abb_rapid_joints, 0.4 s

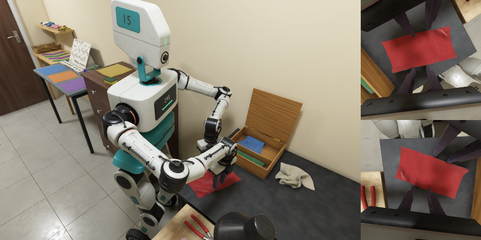R joints 81 20 -98 91 84 -79 -81, 442 -50 54, -4 2 -100, 46 89 0, 39. L joints 70 25 -89 113 69 -89 44, 360 51 57, 3 -2 -100, -69 -72 -1, 36. Torso joints 375. Base. Camera 543 -704 883, -35 74 -58, 91 42 0
T_ROB_R: MoveAbsJ [81.1,20.0,-97.7,90.6,84.2,-79.2,-81.0], vmax, fine, tool0;
T_ROB_R: g_MoveTo 38.8;
T_ROB_L: MoveAbsJ [70.1,25.1,-89.1,113.2,68.8,-89.2,44.3], vmax, fine, tool0;
T_ROB_L: g_MoveTo 36.4;
Set_torso [374.7];
Set_base [0.0,0.0,0.0];

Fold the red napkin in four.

T_ROB_R: MoveAbsJ [79.8,16.8,-96.7,86.9,84.9,-79.0,-76.4], vmax, fine, tool0;
T_ROB_L: MoveAbsJ [68.3,21.7,-88.2,110.8,66.2,-89.2,54.9], vmax, fine, tool0;
Set_base [-0.2,0.1,0.0];
